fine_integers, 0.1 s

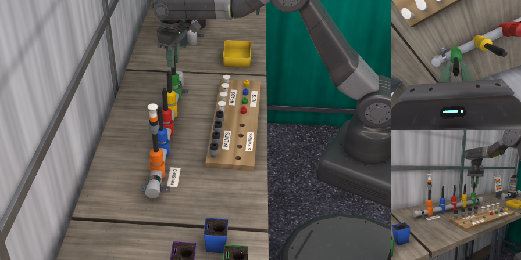R 684 145 151, 0 0 -100, -12 99 0, 22. Base. Camera -189 1369 1063, 43 -66 -62, -84 -53 -1
68438,14456,15104,1824,-31324,13,2187,0,0,0

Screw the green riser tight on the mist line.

68452,14449,15094,1702,-31321,19,787,1,4,-1
